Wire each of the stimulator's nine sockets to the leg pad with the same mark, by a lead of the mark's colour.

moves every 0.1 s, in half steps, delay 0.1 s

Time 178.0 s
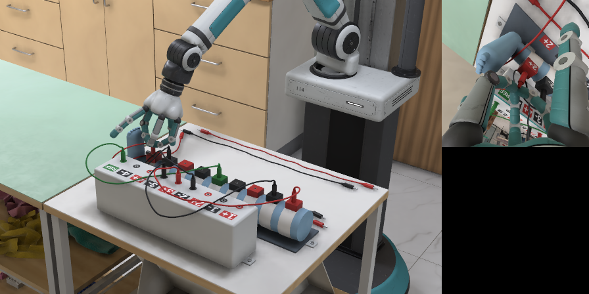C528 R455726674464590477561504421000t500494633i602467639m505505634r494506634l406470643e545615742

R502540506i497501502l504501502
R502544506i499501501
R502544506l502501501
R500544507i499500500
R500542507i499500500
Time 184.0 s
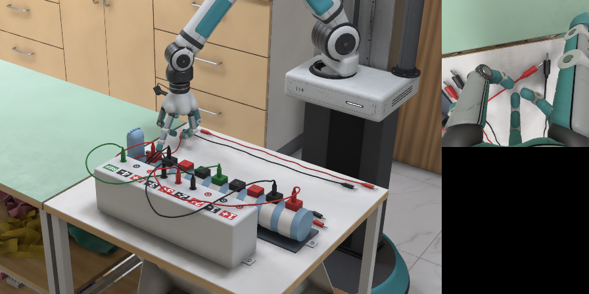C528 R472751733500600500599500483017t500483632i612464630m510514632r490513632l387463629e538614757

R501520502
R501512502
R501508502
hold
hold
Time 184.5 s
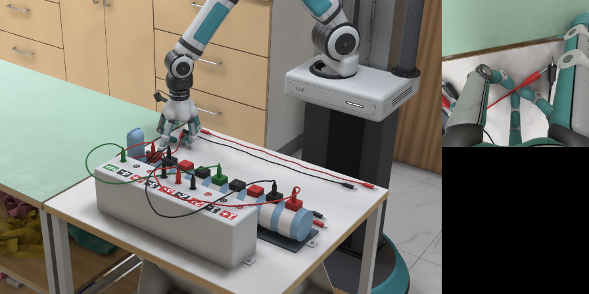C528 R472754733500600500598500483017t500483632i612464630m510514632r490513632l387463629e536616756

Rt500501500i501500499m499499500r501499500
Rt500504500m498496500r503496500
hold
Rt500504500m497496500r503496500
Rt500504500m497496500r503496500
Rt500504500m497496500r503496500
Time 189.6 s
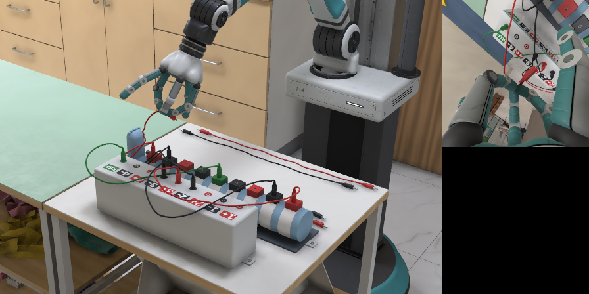C528 R471685630456585471558502418000t500491635i599468639m506505637r494504636l401468639e557615730

R563528404477518506500
R552544419482516505500
R535568448488510503500
R518584473491504501500
R506574494
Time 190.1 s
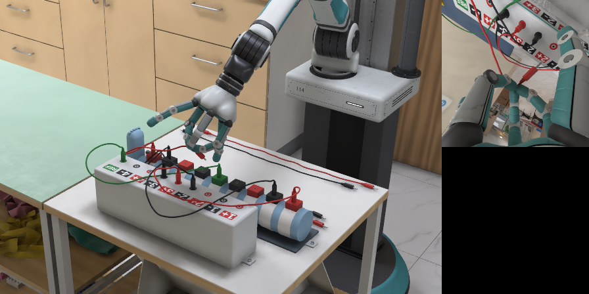C528 R485698608448578466546492412000t500491635i599468639m506505637r494504636l401468639e560623718

R501550502
R499526503500500500500
R499512506
R501504504
hold
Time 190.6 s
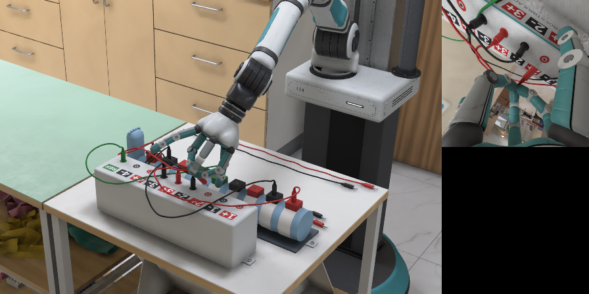C528 R485709607448578465546491412000t500491635i599468639m506505637r494504636l401468639e559625716

R499498503
hold
hold
hold
hold
R498496504
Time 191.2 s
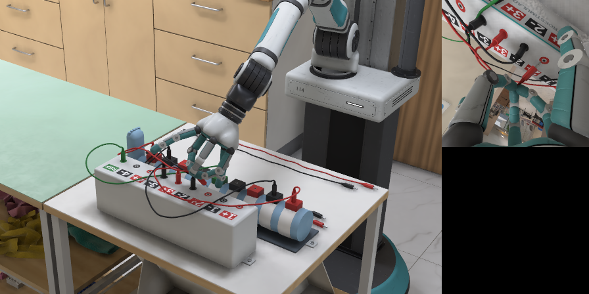C528 R485709608448578465546491412000t500491635i599468639m506505637r494504636l401468639e559625716

hold
hold
hold
R500504500501502497500
R499510498501502494500
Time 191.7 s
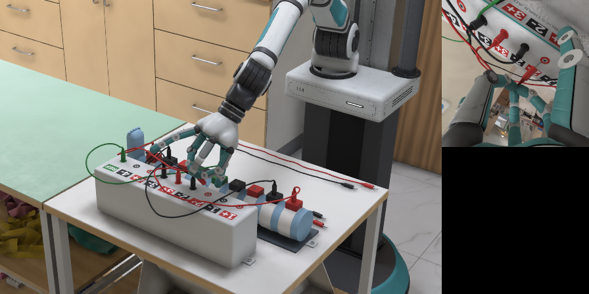C528 R485709607448578466545491411000t500491635i599468639m506505637r494504636l401468639e559625716

R498512497502502492500
R497510495
R497510495501502497500
R498506494
R498506494
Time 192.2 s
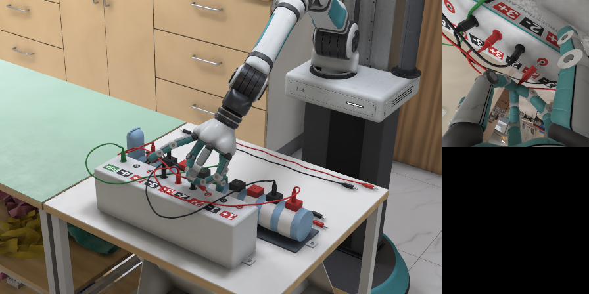C528 R484712605451581467543490410000t500491635i599468639m506505637r494504636l401468639e557629713

R498508497
R497506499
R498504501
R501502502
R503502505
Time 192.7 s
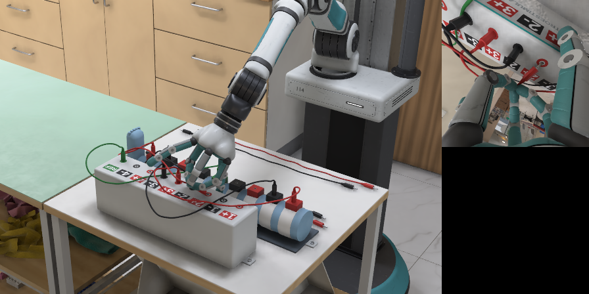C528 R484715604451581467543490410000t500491635i599468639m506505637r494504636l401468639e557631712

R506496508
R508492509501500497500
R509488510504500492500
R511488512508500490500
R514488514508500487500
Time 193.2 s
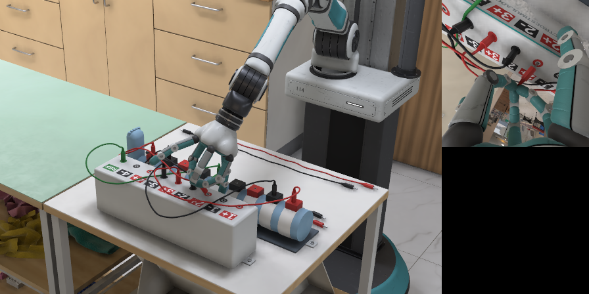C528 R486713606454584470543491410000t500491635i599468639m506505637r494504636l401468639e557629713

R517490515510500486500
R517492515510500486500
R516496516508500487500
R509496510504500492500
hold
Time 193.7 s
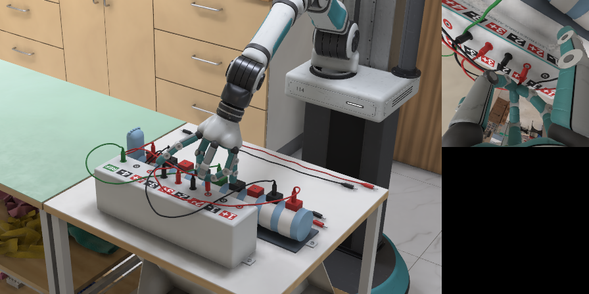C528 R491712609464590476542493410000t500491635i599468639m506505637r494504636l401468639e557629713

hold
hold
R499498503499500498500
R499504503t500507494i500500501m494495494r506495495
R499514503t500510492i498501502m492493492r508493493l503501502
R501522504i496501503l505501503
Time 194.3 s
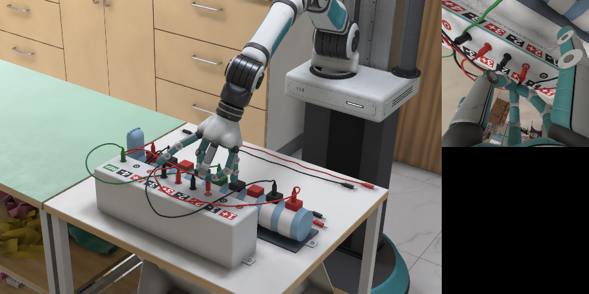C528 R491712609465590476542492410000t500491635i600468639m506505636r495504636l401468639e557630713

R501526504i494502504l506502503
R499526503i494502503l506502503
R498528501l505502503
R499532503i497501502
R499536506i497501502l503501502
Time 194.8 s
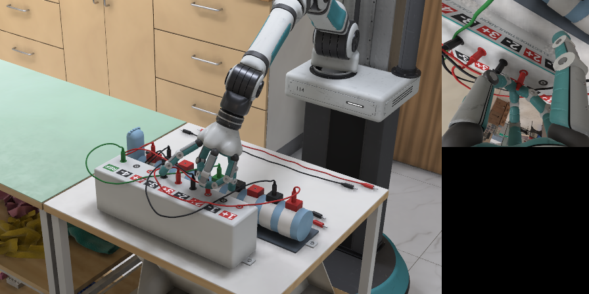C528 R491718609465590476542492410000t500492634i592470644m506505636r495504636l408470644e556631712

R500534507
R500534507i498500500
hold
Rm493492494
Ri500501500
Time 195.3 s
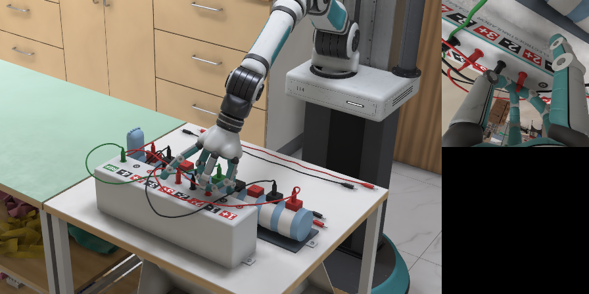C528 R491718609464590475542492410000t500493633i590470644m505505635r495505635l410471645e556632712

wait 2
R499522506t500514489i503499499m490487489r511488489l497499498
R499510506t500517485i504498498m488485485r513485485l496498498
R499498506t500511489i508497496m492490489r509491489l491497495
R499488506t500499496i513496492m500501495r501502495l487496492
R499482506t500490499i516495489m506509498r495510498l487496492
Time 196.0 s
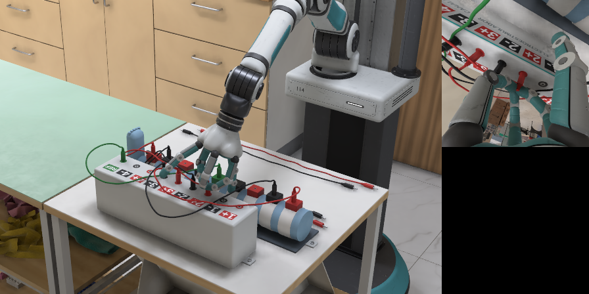C528 R491717609465591476542492410000t500492633i595469642m505505635r495505635l405469642e556631712

R501480504t500489500m506510498r494511498l488496491
R501480504t500488502i510496491m505509499r494511500l489496491
R499484503t500492502m502504500r497505501
R499484503t500498501r499501501
R499480503t500502500
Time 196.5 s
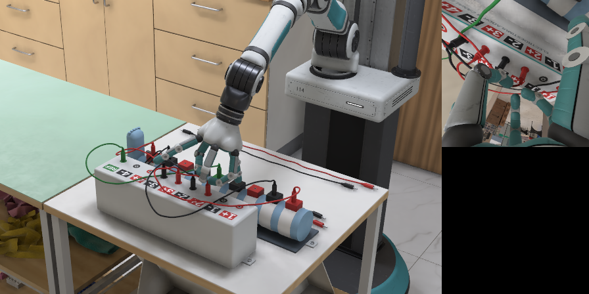C528 R491713609465591476542493410024t500479633i611464630m511515632r489516632l388463630e557630713

R499468503i501500500
R499458503m499499500r501499500
R499454503t500501499r501499499
R501452504t500505497i497501503m497496497r503496497l503501503
R512440514501504497500t500501500i499500500m500499500r501499500l500501500
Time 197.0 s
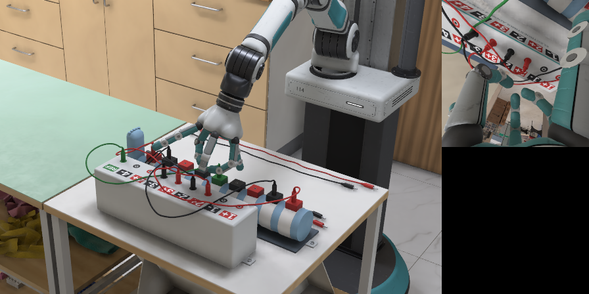C528 R491704609465591476542492410020t500481632i613463629m510515632r489515632l387463629e558627715

R528434524498510494500t500504498i498501501m498497498r502497498l502501502
R556458544498520489500t500499502i501500499m501501502r499501502l499500499
R579492563496528483500l497499497
R592516573497534481500
R597532577498536479500
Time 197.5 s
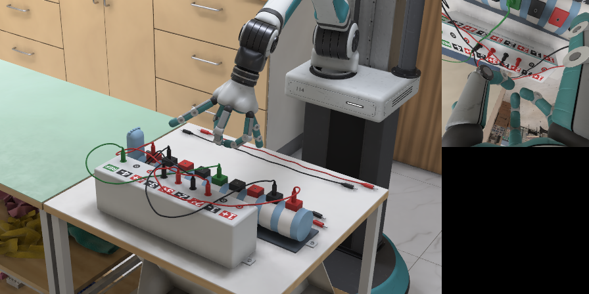C528 R505695620470593479525487404017t500484632i612463629m510513633r490513633l389464631e566614726

R599544578498536479500
R597550577499536481500
R596554575500536483500
R594556574502536482500
R592560573502536482500
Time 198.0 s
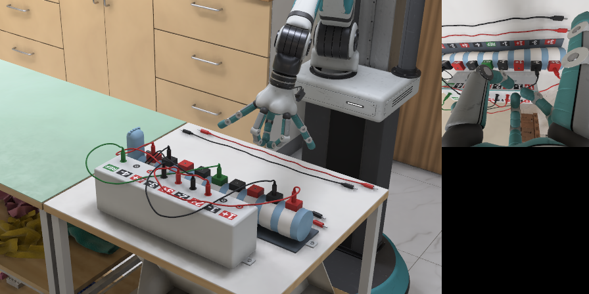C528 R533708641480597487488484402018t500483633i612464629m510514633r490514633l389464631e576605739

R592562573503536483500
R592562573503536483500
R591560571503536483500
R591560571504536485500
R591562571505534487500
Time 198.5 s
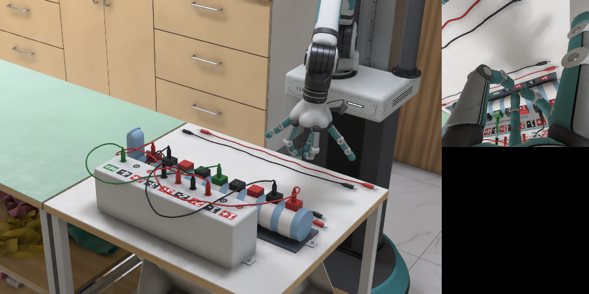C528 R559725660491599494453491412018t500483633i612464629m510514633r490514633l389464631e582602745

R584562567505532487500
R574560559505528489500
R550548541504520492500
R528532524501512494500
R512518511
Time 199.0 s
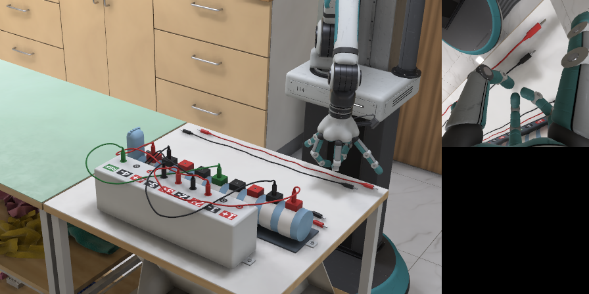C528 R578741675499600500432499427018t500483633i612464629m510514633r490514633l389464631e585602743

R503508505
R498504501502500499500
hold
hold
hold
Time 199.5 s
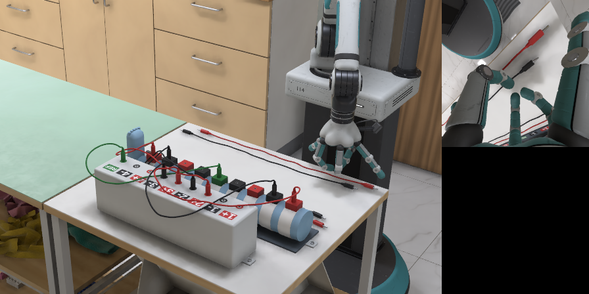C528 R579743675500600500431500427018t500483633i612464629m510514633r490514633l389464631e585603742

hold
R498510501
R498522501498498501500
R498526501
R499526503
R499526503
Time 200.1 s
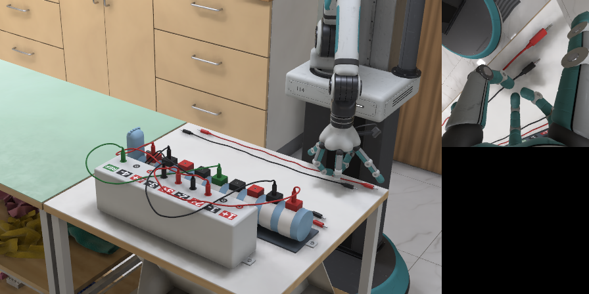C528 R579748675500600500432499427018t500483633i612464629m510514633r490514633l389464631e584605737

R499526503
R500520500
R500514500
R499506503
R499502503
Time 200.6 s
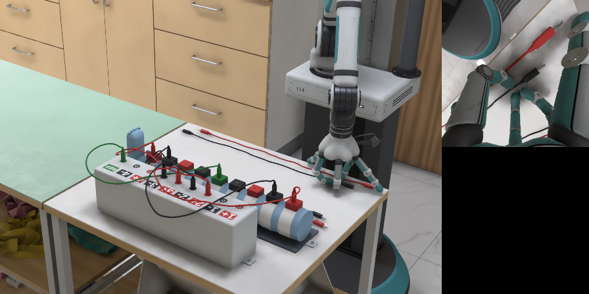C528 R579754675500600500432499427018t500483633i612464629m510514633r490514633l389464631e584607733

R499500503
hold
Rt500502500m499498500r501498500l498499498
Rt500505500m497496500r503496500
hold
Rt500505500m497496500r503496500
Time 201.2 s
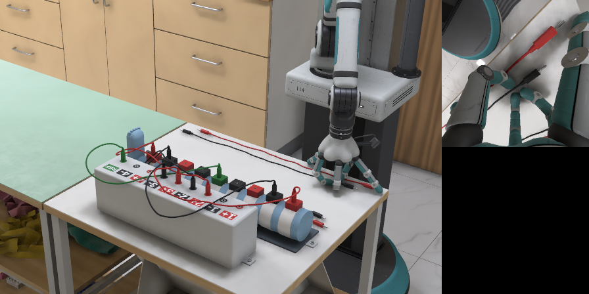C528 R579754675500600500432499427012t500486633i612464629m509512633r491512633l388464630e584607733

Rt500505500m497496500r503496500
Rt500505500m497496500r503496500
Rt500505500m496496500r504496500
Rt500505500m495495501r505495501
Rt500506499m495494501r505495501
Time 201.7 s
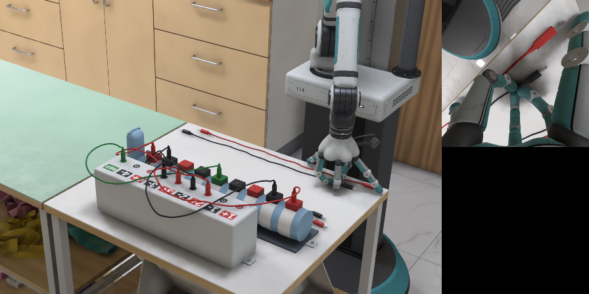C528 R579754675499600499432499427002t500492634i612464629m506507634r493507634l387463629e584607733

Rt500501498m495494499r503499498
Rt500505496m496496496r505496497l501500500
Rt500507494i496501504m495495495r506494495l503501502
Rt500510493i494502505m494494494r507493495l506502505
R501496504i494502505r507493495l506502505
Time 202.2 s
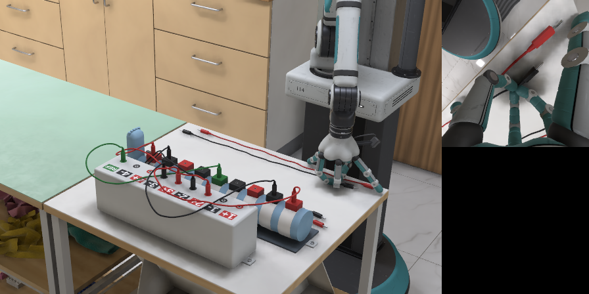C528 R579754675499600499432499427000t500492635i611464631m505505635r494505635l391465633e584607733

R499488506i494502505l505502504
R496474505i494502505l503501502
R493464507i494502505l502501501
R488456511i494502504
R485454513i495502503
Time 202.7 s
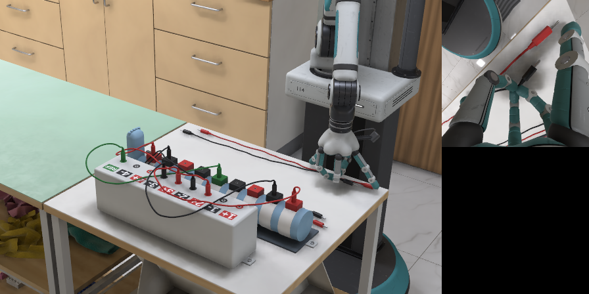C528 R578748676500600499432499427000t500492635i602467638m505505636r494505636l403469642e584604740

R490470509i497501502l497499498
R496490505i495501503
Ri495502503
Ri497501502
Ri498501501
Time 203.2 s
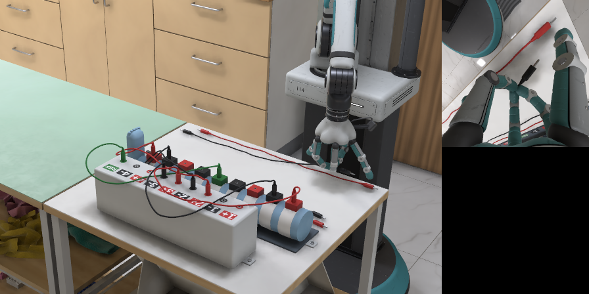C528 R576743677500600500432499427000t500492635i595469643m505505636r494505636l403469642e584602743

Ri498501501
Ri499500500
R498498501i498500501
Ri498500501
hold
hold
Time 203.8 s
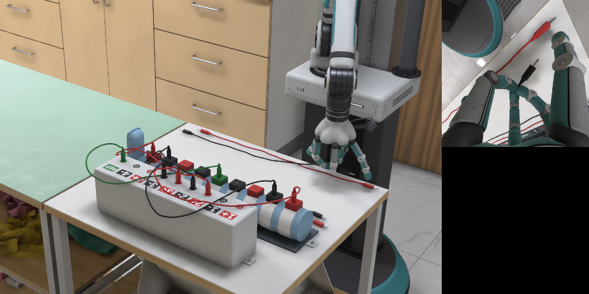C528 R576743677500600500432499427000t500492635i592470644m505505636r494505636l403469642e584602743

R499480503t500508493r507494494
R496458501500498500500t500507494m495495495r506495495
R480430499497492502500
R462408497493484504500i501500499r506496496l497499497
R441398494490476507500t500506495i502500499l496498497
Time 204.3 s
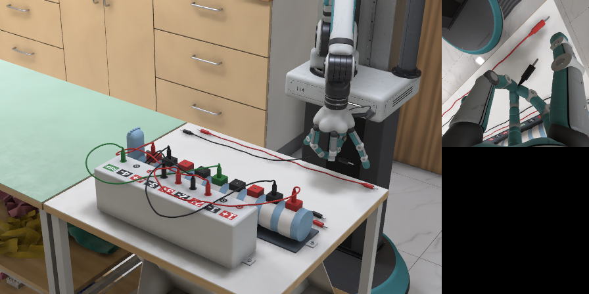C528 R571729676498600497437496423000t500492635i591470645m505505636r494504636l402469642e584599754

R423400489490470509500i503499498m496496496l495498496
R414408483490466514500i504499498r505496496l494498496
R408416478490464517500i504499498l494498496
R401432468486460519500i504499498
R394450461486456522500i503499498
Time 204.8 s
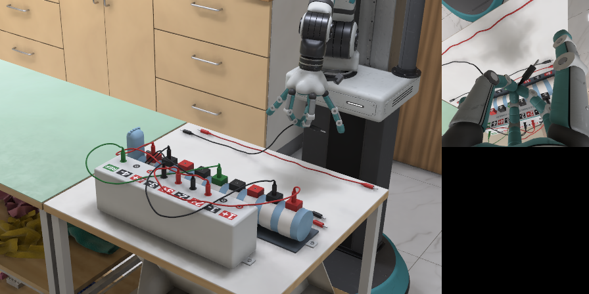C528 R547705670489598483467481408000t500492635i596469642m505506636r494504636l397467638e584597766

R388462452488454525500l498499498
R385470447490454528500
R383474448490454531500i501499499
R384474453490454531500l502501501
R381474460491454533500i501500499l503501502
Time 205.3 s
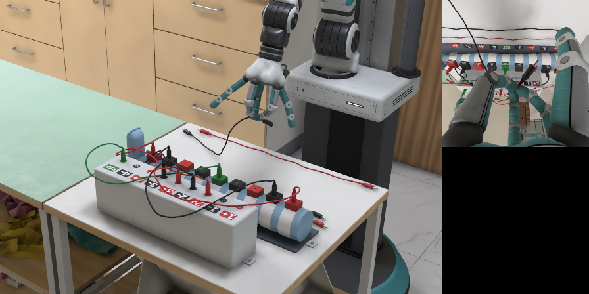C528 R516696656476591466516469406000t500492635i598468640m505506636r494504636l396466637e578599758

R379474463493456536500l504501502
R379478468493458536500l503501502
R389490471495462535500
R414522480496472529500
R443558488496482519500
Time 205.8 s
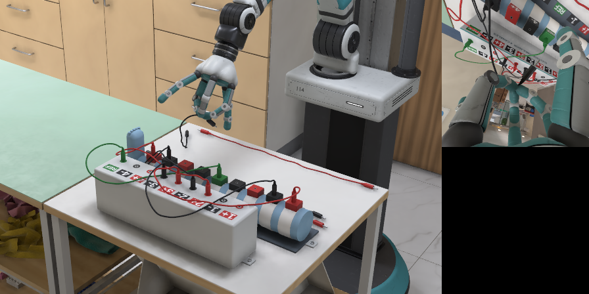C528 R485694647465580452557477421000t500492635i599468640m505506636r494504636l400467639e567603750

R472590495498490511500
R492604498
R501586502
R502556503
R502528503
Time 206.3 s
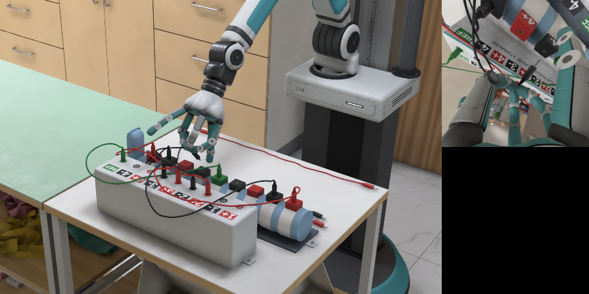C528 R481716646463578449561479424000t500492635i599468640m505506636r494504636l401467640e559608741

R502512503
hold
R499502503
R499500503
hold
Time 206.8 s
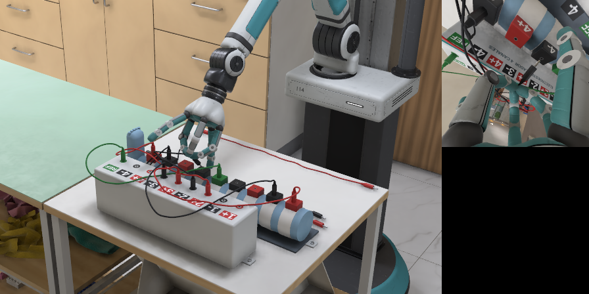C528 R481718646463578449561479424000t500492635i599468640m505506636r494504636l401467640e558609741

hold
hold
R504498502501496502500
R507498503502492506500
R508498502503492508500
R507498500504492507500
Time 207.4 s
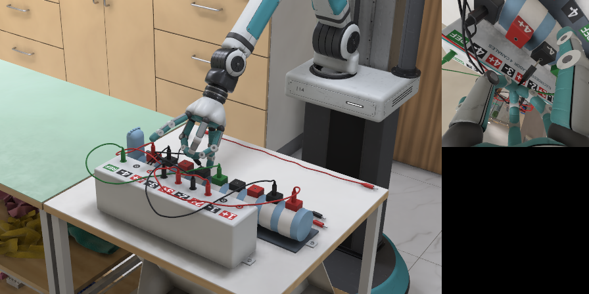C528 R483718646463577449565482426000t500492635i599468640m505506636r494504636l401467640e559609741

R505502497
R501506494
R501508494
R501508494
R499504496
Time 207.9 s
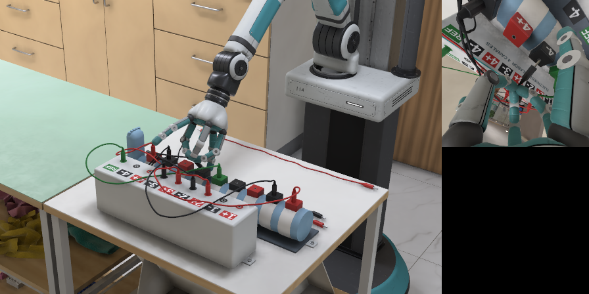C528 R483720644463578449567484427000t500492635i599468640m505506636r494504636l401467640e558610739

R497502499
R499502503
R502502506
R504498509
R505494511502500499500
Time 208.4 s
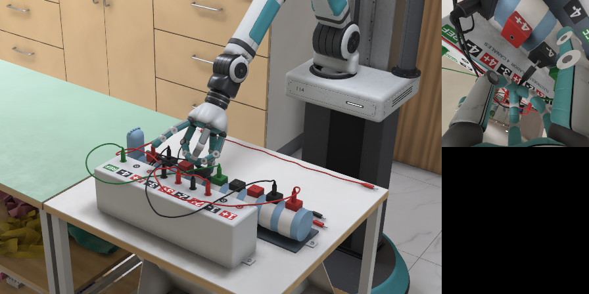C528 R483720644463578449567484427000t500492635i599468640m505506636r494504636l401467640e558610739

R508492512508500494500
R509492513513500491500
R510492518517500489500
R509494520517500486500
R508498519517500486500
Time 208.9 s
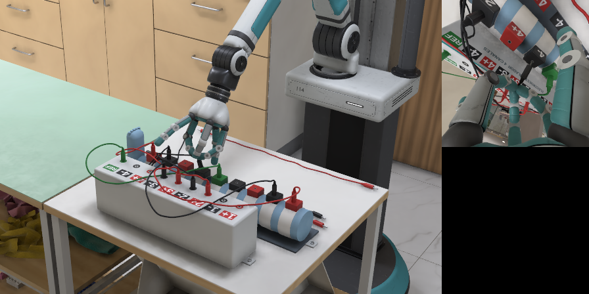C528 R486718648470586459566487426000t500492635i599468640m505506636r494504636l401467640e559609740

R508500516517500489500
R507500510512500492500
hold
hold
R502512503i501499500m495495495r506496496
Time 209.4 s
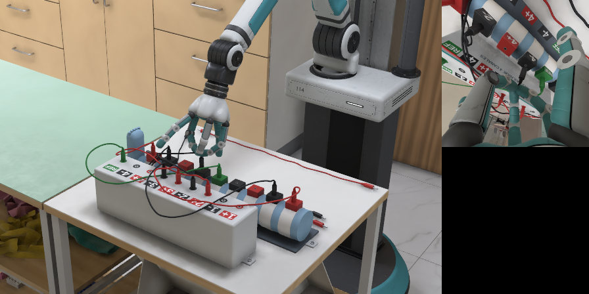C528 R487718650475591466565490425000t500492635i599468640m505506636r494504636l401467640e558609739

R504524502t500509493i499500501m494493494r507494494l502501501
R504530502t500510491i495501503m493492492r508493493l505502503
R501530502l506502504
R502532503t500510492i494502503l506502504
R502534503i495502503l505502503
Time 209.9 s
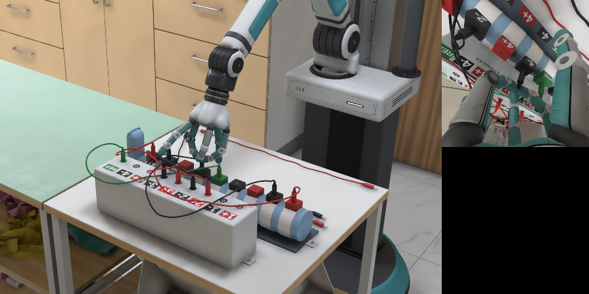C528 R488724650475591466565490425000t500493634i595469642m505505636r494504635l406469643e557611737

R499534503i495502503
R502536503
R502534503l502500500
hold
R503528505i499500500l502500500
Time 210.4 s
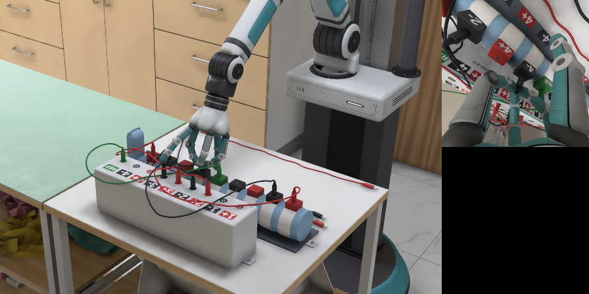C528 R487727649474590465565490425000t500493633i590471645m505505635r494505634l410471645e556612736

hold
hold
hold
R503512505t500515489i504499498m490488489r511488490l496499499
R503500505t500518484i505499498m488485485r513485486l495499498
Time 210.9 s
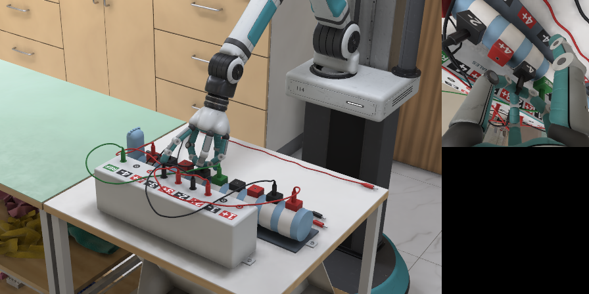C528 R487726650474590465565490425000t500493633i589471645m505505635r494505634l411471644e556612736

R505490504t500511489i509497495m492491489r509491490l492498496
R504482502t500499495i515495491m500501494r501502495l485495491
R502478503t500490499i515495490m506509498r495509498l483494488
R499476503t500488500i513496490m506511498r495511499l486495490
R499478503t500488501m506511500r495511501
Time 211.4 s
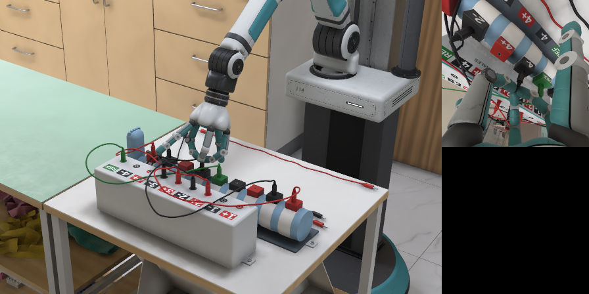C528 R488722650475591466565490425012t500486632i607465634m509511632r491511632l393465634e558610738

R499486503t500495501m503505501r497505501
R499486503t500499500r499501500l496499496
R499482503m500499500r500499500l496499496
R499470503t500501500
R499458503t500502500i506498494m499498500r501499500l497499497
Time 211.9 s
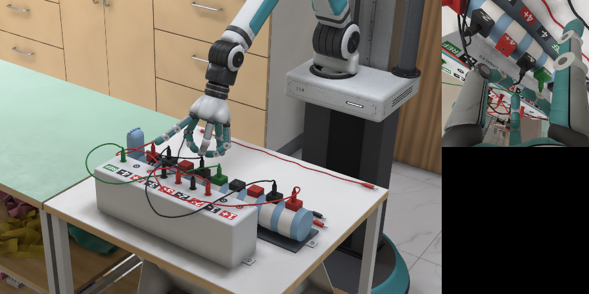C528 R488717650475591466565490425022t500481632i607465635m511515633r489515632l390464632e559609740

R499454503t500502499m499499499r501499499
R501456509500498500500t500506496i504499496m496495497r503495497l499500499
R496454529504494499500t500501500i505498495m499499500r500499500l497499497
R490454557509490499500t500504498i503499497m497497498r502497498l499500499
R485474592513484498500t500498503i502499498m501501502r499501502l496499496
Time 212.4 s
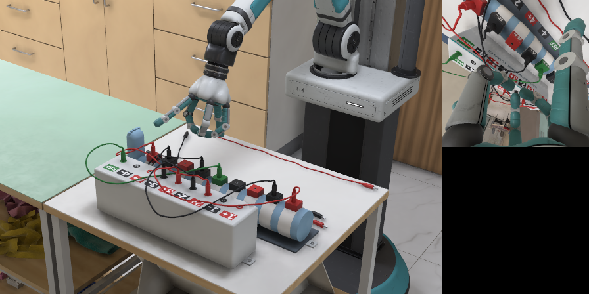C528 R487705656476592468568492427015t500485631i608465634m509513631r490513631l391464632e563605747

R483498618518480498500i502499498m501501501
R480510627521476495500t500497502l497499498
R477514631520476494500
R478520633520476494500l496499496
R480526632520476494500l498499498
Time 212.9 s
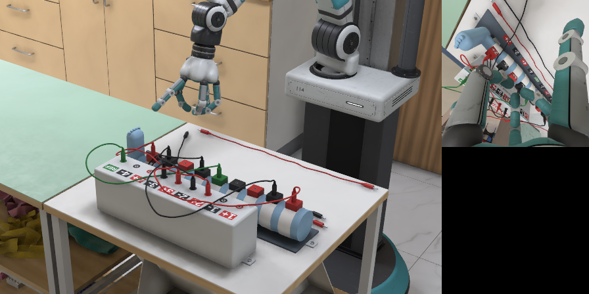C528 R482707690486597480582500443018t500483633i607465635m510513632r490513633l389464631e564601758

R481538626518476495500
R481548622517476493500
R481556619517476493500
R482560616517478493500
R483562608514480493500
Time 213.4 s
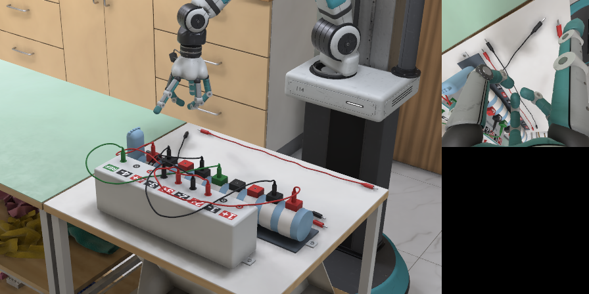C528 R477721724495600493593502463018t500483633i607465635m510513632r490513633l387463629e558603762

R487560595513482494500
R493548568509488496500
R496532537506494498500
R498518516
R501510504502498499500
